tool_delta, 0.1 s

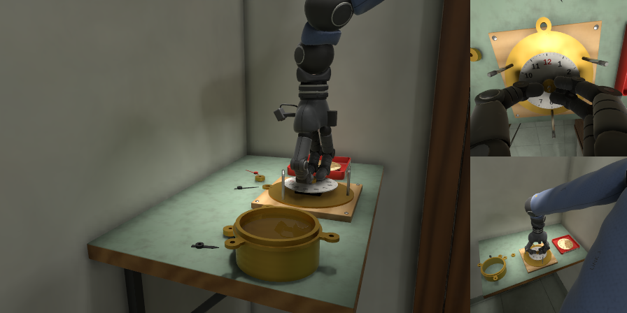R 159 235 732, 0 100 1, 56 0 83, 12, tips 0 -20 158, 15 18 160, -15 13 160. Base. Camera 279, -1 23 97, 100 3 0

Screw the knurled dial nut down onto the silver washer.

R501499500500500551488t500512494i500490495m500492496 B500500500
